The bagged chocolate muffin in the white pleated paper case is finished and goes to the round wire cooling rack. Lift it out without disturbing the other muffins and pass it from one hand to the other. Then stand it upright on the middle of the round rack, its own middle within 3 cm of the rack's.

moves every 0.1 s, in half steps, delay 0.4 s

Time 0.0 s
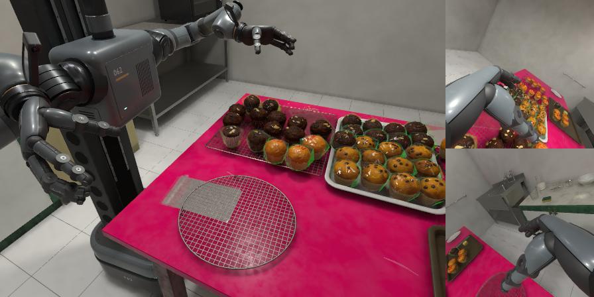C536 R450562333587550500494510401096t517487622i529606624m506607625r482607621e339590364 L539560469531533411405508469096t517513622i529394624m506393625r482393621e458571578

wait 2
Rr501490501
Rr504458495
Rr505436468
Rr504447448
Rr501474453
Rr500496474
Rr500500492
Rr500500497
hold
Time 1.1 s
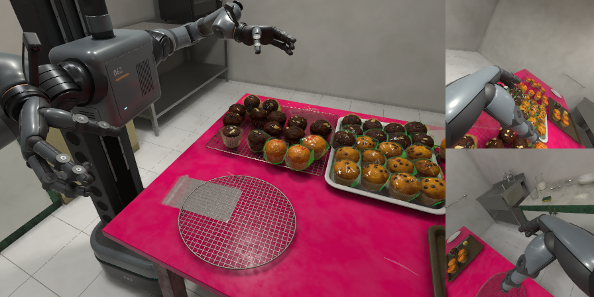C536 R450562333587550500494511401096t517487622i529606624m506607625r487544593e340590364 L539560469531533411405508469096t517513622i529394624m506393625r482393621e458571578

Lr501511502
Lr504542495
Lr505564468
Lr504553450
Lr501526455
hold
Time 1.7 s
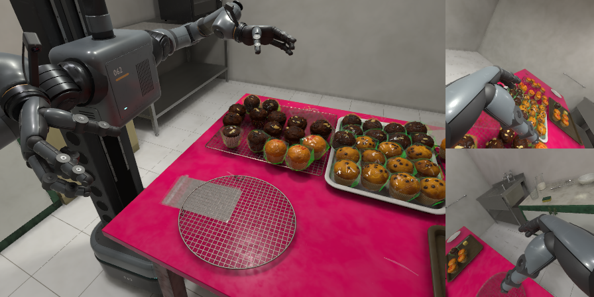C536 R450562333587550500494511401096t517487622i529606624m506607625r487540567e340590364 L539560469531533411405508469096t517513622i529394624m506393625r482395621e458571578

Lr500501493
Lr500500495
L502506495503500501500t500495501i500504501m500505500
L505516487506500504500r500499497
L506532471511498508500t500494502i500504501m500505500
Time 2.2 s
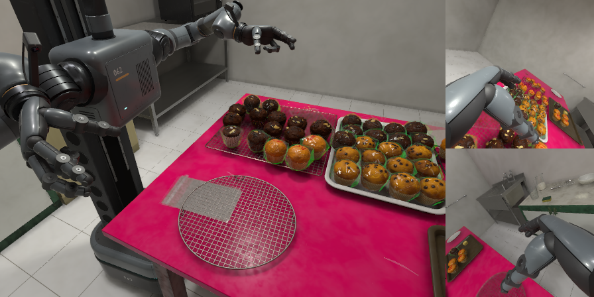C536 R450562333587550500494511401096t517487622i529606624m506607625r487540567e340590364 L539560469531533411405508469096t517513622i529394624m506393625r487460572e458571578

L504546454517498512500t500494501i499506500m500505500
L499548452521498512500m500505500e543396470
L493538468520496510500e538442473
L489530477518496509500t500498500i500501500e542510482
L485532474517498512500t500499500e557546475
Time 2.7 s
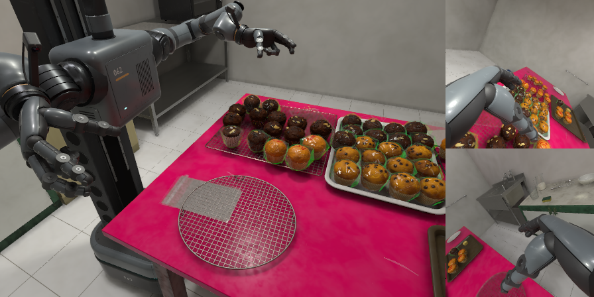C536 R450562333587550500494510401096t517487622i529606624m506607625r487540567e339590364 L540564466531537412405506469094t517509623i529398625m506398625r487460567e461565577

L476536465523498515500
L464538458528496517500
L454536456531496518500t500501500i500499500
L451532459531496518500
L447530464531496518500
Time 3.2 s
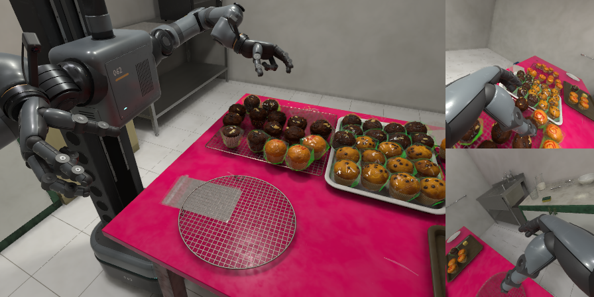C536 R450562333587550500494510401096t517487622i529606624m506607625r487540567e339590364 L538575457529555422406502467083t517503624i528404625m506403625r487460567e473557570

L447528468531496518500e564500417
L442530468531496518500e559496411
L440530469531496518500e552488410
L436534469531498518500e544478407
L439536470528498517500e535468412
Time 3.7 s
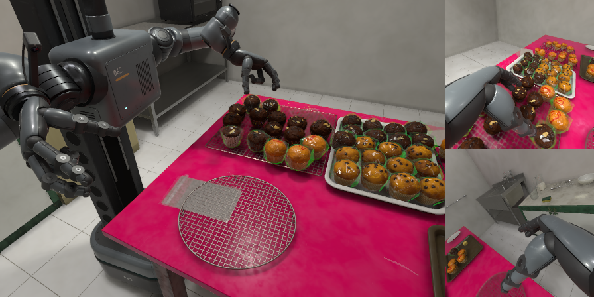C536 R450562333587550500494510401096t517487622i529606624m506607625r487540567e339590364 L526585447520578441407496463085t517504624i528403625m506403625r487460567e494567552

L449538474523496515500e523472424
L463536480517498512500e514476442
L479530488512498507500e508484463
Re500500500 L490522494507500505500e504490480
L496512497e500496491
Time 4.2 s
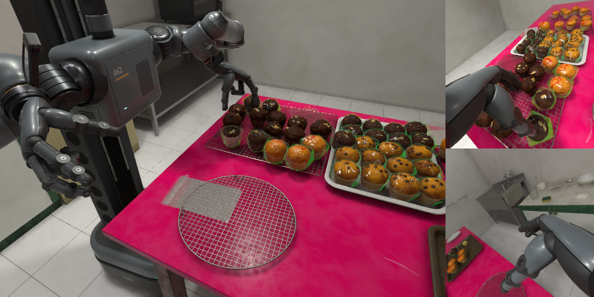C536 R450562333587550500494510401096t517487622i529606624m506607625r487540567e339590364 L509595439508594466409493458085t517504624i528403625m506403625r487460567e507562528

Le499500498
hold
L500500500
L500502500
L499510498500498500500
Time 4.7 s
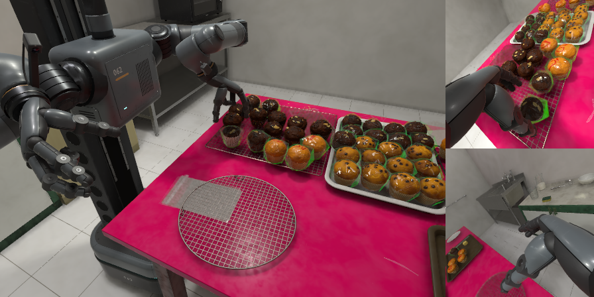C536 R450562333587550500494511401096t517487622i529606624m506607625r487540567e339590364 L503602436502597476410491456085t517504624i528403625m506403625r487460567e509559519

L498520496500496500500e501494493
L497532495500494500500e501486488
L499540494500492500500e502488486
L502540495500492500500e501486484
L503536496500494500500e501486488
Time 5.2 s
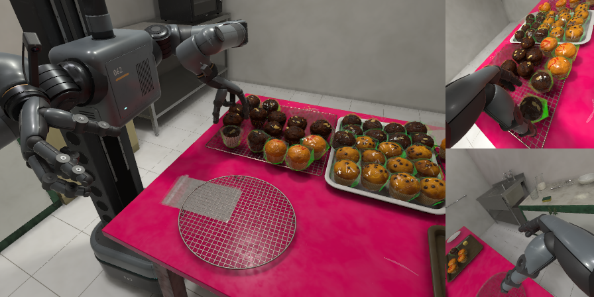C536 R450562333587550500494511401096t517487622i529606624m506607625r487540567e339590364 L503603436502597476411491455085t517504624i528403625m506403625r487460567e510559519

L503528496500496500500e500492487
L503522496500496500500t500498500i500503500m500503500e500494487
L504518498t500496500i500505500m500505500e499492489
L504512498t500496500i500505500m500505500e499490494
L502506499t500496500i500504500m500504500e499490498
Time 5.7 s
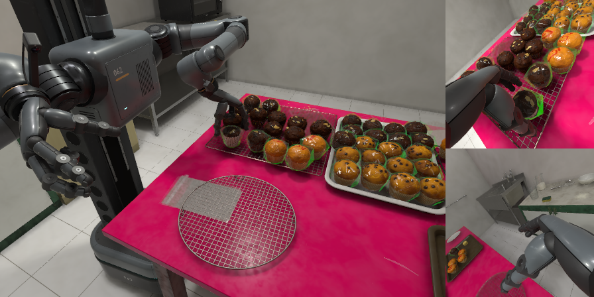C536 R450562333587550500494511401096t517487622i529606624m506607625r487540567e339590364 L503613435504597476414491450085t517504624i528403625m506403625r487460567e510555515

Lt500498500i500501500m500501500
Lt500497500i500502500m500502500r500500498
Lt500497500i500503500m500503500r500500499
Lt500492500i499509500m500509500r500501500
Lt500489500i499512500m500512500r500500501
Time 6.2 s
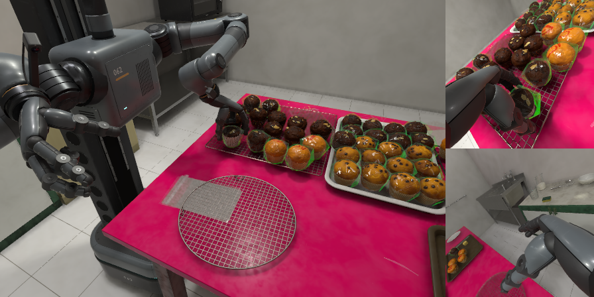C536 R450562333587550500494511401096t517487622i529606624m506607625r487540567e339590364 L504617434505597476415492449074t517499624i528408625m506408625r487460567e510553513

Lt500489500i499512500m500512500
Lt500490500i499511500m500511500
Lt500490500i500505500m500505500
Lt500502500i500505500m500505500
Lt500500499i500502500m500501500
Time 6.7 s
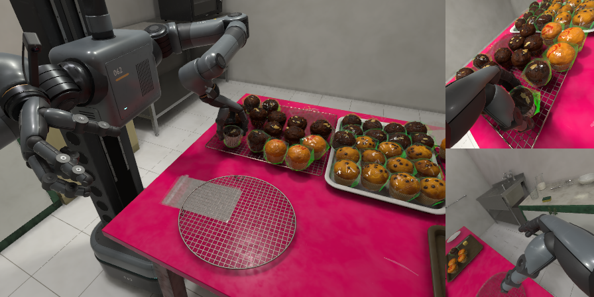C536 R450562333587550500494511401096t517487622i529606624m506607625r487540567e339590364 L504617434504597476415491449057t517491624i527417625m506418625r487460567e510553513

Lt500498499i500503499m500503499r500500498
Lr500500497
hold
Li500503500r500500497
hold
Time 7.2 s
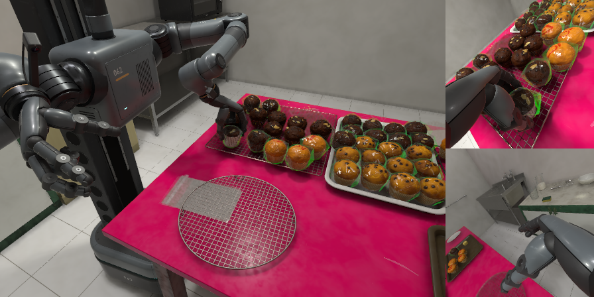C536 R450562333587550500494511401096t517487622i529606624m506607625r487540567e339590364 L504617434504597476415491449052t517492624i526422625m506425625r487460567e510553513

Rt500503501i500498501m500497500 L500498500
R507500501500498500500t500505501i500496501m500495500 L500490500
R516500501498496501500m500495500 L500480500
R528502502496492502500t500503501i499495501m500495500 L500468500e496472500
R537502502494488501500t500505501i499495500m500495500 L499456498r500499500e493454499
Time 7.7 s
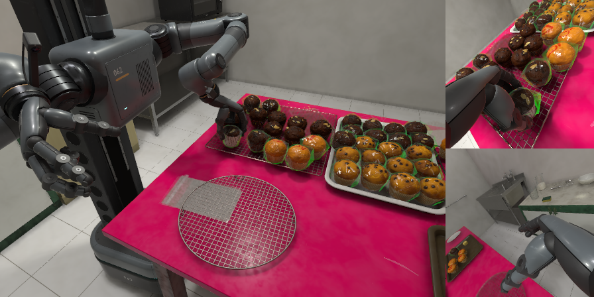C536 R450562333587550500494511401096t517487622i529606624m506607625r487540567e339590364 L504617434504597476415491449050t516490623i526422625m506425624r487460562e510553513

R544506503492484502500t500505501i500498500m500499500 L500440491e489448492
R549508505491480504500t500515502i500496501m500495500r500500498 L501432479e487440486
R550510507491478504500t500501500i500499500m500499500r500501500 L503432461e489450468
R548512508488478503500t500509501i500494501m500494500r500500498 L502438441499504503500e493468454
R546514507488480503500t500495499i500501499m500501500r500500501 L502452428497506504500
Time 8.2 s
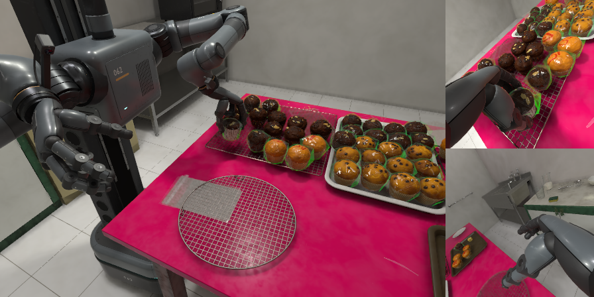C536 R457563334586551505501507400088t517494624i528598625m506599625r487540567e341588360 L504609434505597476415491449050t516490623i526422625m506425624r487459562e509547514

R544514508490478503500t500496499i500501499m500501500 L503464419496508502500
R540516509490478503500m500502500 L503476416496508502500
R540516509490478503500i500501500 L504482413495508504500
R538518510490478503500 L504486413495510504500
R537520513490478503500 L506490412495510503500
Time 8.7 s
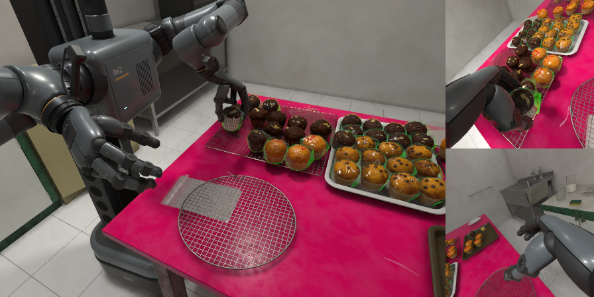C536 R470566336581556516521498402078t517501625i528595625m506596625r487540566e346583353 L505593420502597475413490451050t516490623i526422625m506425624r487459562e507536504

R537520513490480503500 L505492411495510503500
R538522515488480503500 L503494411495510503500
R537526517489478505500 L505496411495510503500
R538526519491478504500 L506498412495510503500
R534524519492482502500 L505500415495508503500
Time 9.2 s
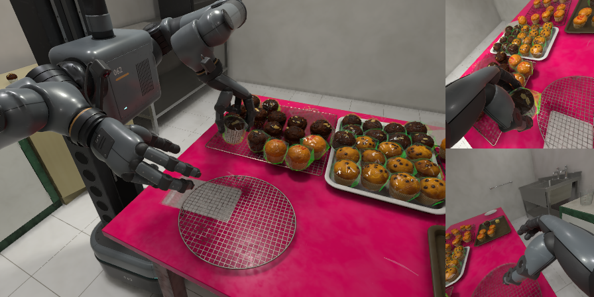C536 R481572339575560528541491409084t517497624i528597625m506597625r487540567e351579348 L506588396497596473410485459050t516490623i526422625m506425624r487459562e504536486

R531524518492484502500 L504500418496508502500
R526520516495488503500 L504500427496506502500
R519514515496490502500 L504500440496504500500
R513510514 L503502456
R509506509497496499500 L502500472497502499500
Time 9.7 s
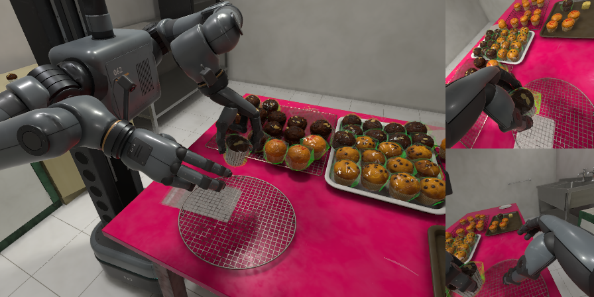C536 R491579344567565535558484420084t517497624i528597625m506597625r487540567e357573343 L507588372491595470407481467050t516490623i526422625m506425624r487459562e496539468

L502500486
hold
R500500500
hold
R501502502
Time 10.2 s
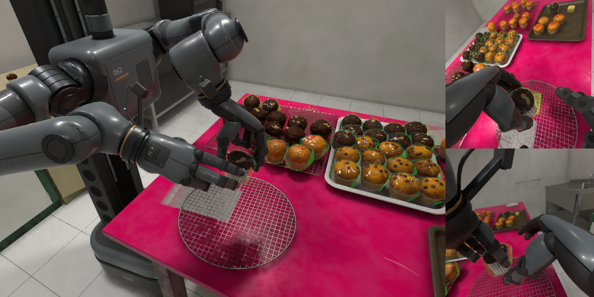C536 R495582347564567538563482425084t517497624i528597625m506597625r487540567e361570341 L508588359490594469407480471050t516490623i526422625m506425624r487459562e487541456

R509506509
R518514518499498503500e520472490
R527522527497496504500e529458486
R530526530497496504500
R527522527496498502500
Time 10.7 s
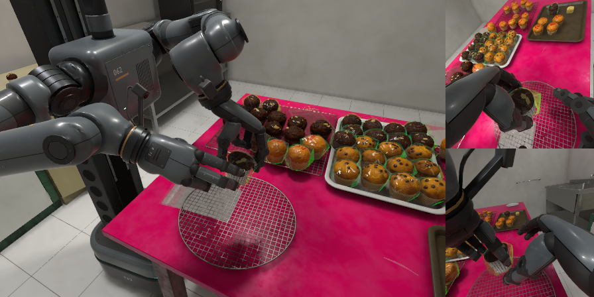C536 R495583347564567538563482425084t517497624i528597625m506597625r487540567e361570341 L508588359490594469406480471050t516490623i526422625m506425624r487459562e487541455

R521518521496498502500t500502500i500498500m500497500
R517514516t500504500i500495500m500495500
R512508512t500504500m500495500
R505504506t500502500i500499500m500499500
Rt500503500i500499500m500498500r500500499
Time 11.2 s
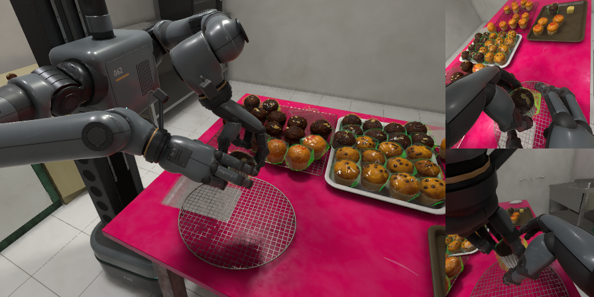C536 R502588354561570538566482427084t517497624i528597625m506597625r487540567e368560337 L508588359490594469406480471050t516490623i526422625m506425624r487459562e487542455

Rt500501500i500498500r500500501
Rt500502500i500498500r500500499
Rt500502500i500498500m500498500r500500498
Rt500504500i500496500m500495500r500501500
Rt500509500i499490500m500490500r500500501
Rt500511500i499488500m500488500
Rt500511500i499488500m500488500
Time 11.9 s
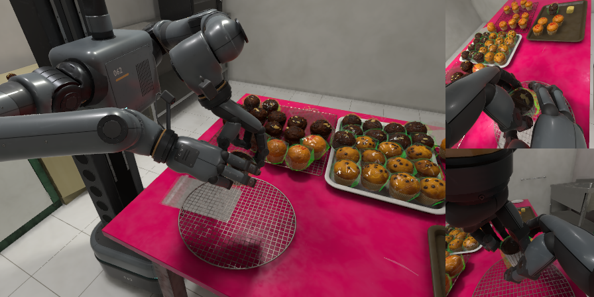C536 R504590356561570538566482427073t517502624i528592625m506591625r487540566e372555337 L508588359490594469406480471050t516490623i526422625m506425624r487459562e487542455

Rt500510500i499488500m500490500 Lt501495500
Rt500510500i499489500m500495500 Lm500502500
Rt500499500i500499500m500499500
Rt500502500i500499500m500497499r500500498 Li500502500
Rt500503499i500498499m500496499r500500497
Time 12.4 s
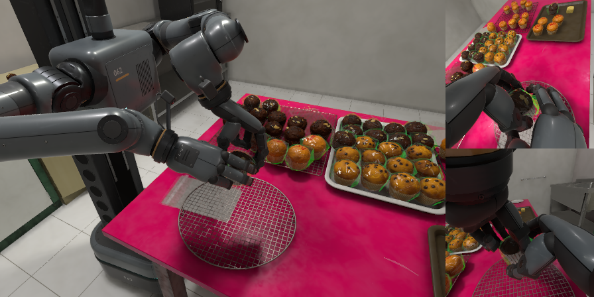C536 R504590356561570538566482427054t517511624i527583625m506579625r487540567e372555337 L508588359490594469406480471049t516490623i526423625m506425624r487459562e487542455

hold
Rr500500498
Rr500501498
hold
hold
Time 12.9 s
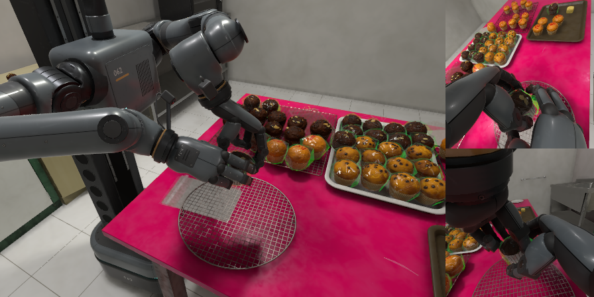C536 R504590356561570538566482427052t517511624i527582625m506577625r487540565e372555337 L508588359490594469406480471049t516490623i526424625m506425625r487459562e487542455

L501498502t500496501i500499500m500499500
L501496502t500504501i501490501m500490501r500501502
L501496502t500513501i502481501m500479501r500501504
L501496502t501514500i502479500m500477500r500501504
Lt501512499m500483499
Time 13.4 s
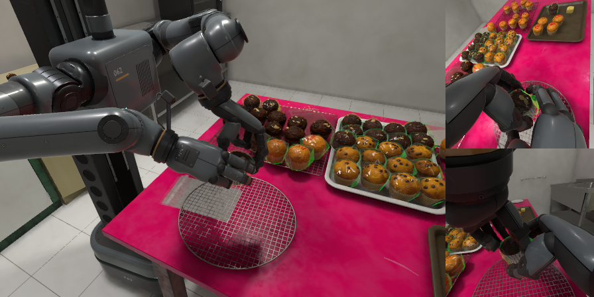C536 R504590356561570538566482427052t517511623i527582624m506577625r487541562e372555337 L508588359490594469406480471049t516490623i526424625m506425625r487459562e487542455

L498496501t501507499m500492499
L498492501t501504499m500498499
L498486505t500499500
L499478507
L500470509
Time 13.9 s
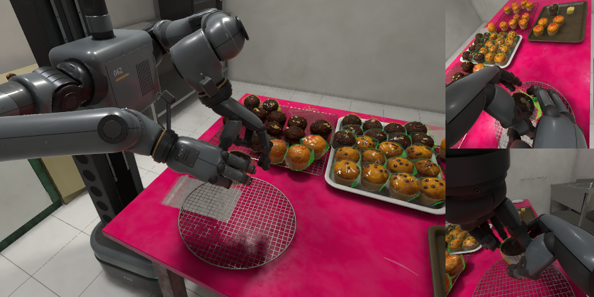C536 R504590356561570538566482427052t516511623i527581624m506576625r487541562e372555337 L508587359490594469406480471090t516507624i528401625m506401625r487460566e487541456

L502460513t500499500
L500456513
L499460512
L500468509
L501482506
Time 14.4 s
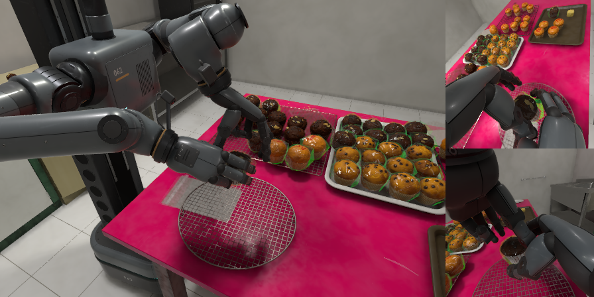C536 R504590356561570538566482427052t516511623i527581624m506576625r487541562e372555337 L508581361490594469406480471090t517507623i528400625m506400625r487460566e487539457

hold
hold
hold
R499508503500498500500 L510498506
R501518506502498499500 L520496514
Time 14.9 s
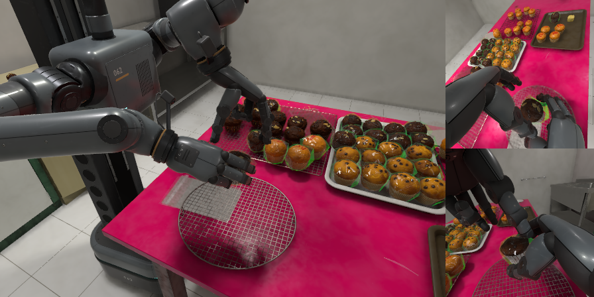C536 R504590356561570538566482427052t516511623i527581624m506576625r487541562e372555337 L508573363490594468406480471090t517506623i528400625m506400625r487460566e488535459

R501534506506498495500 L538494524
R502548504508498489500 L549492532
R501560502509498487500 L552490533
R499564503509496487500 L543492528
R498562501510496488500 L530494521
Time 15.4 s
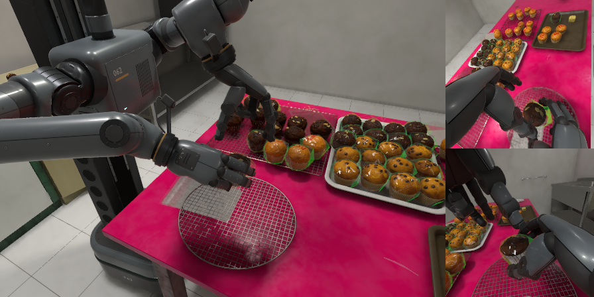C536 R504593357561569539567482428052t516511623i527581624m506576625r487541562e372555337 L511573365490594469406480471090t517506623i528400625m506400625r487460566e489534461

R498556501510496488500 L520496513
R498548501506498490500 L510498506
R500542500505498493500
R500534500
R500528500
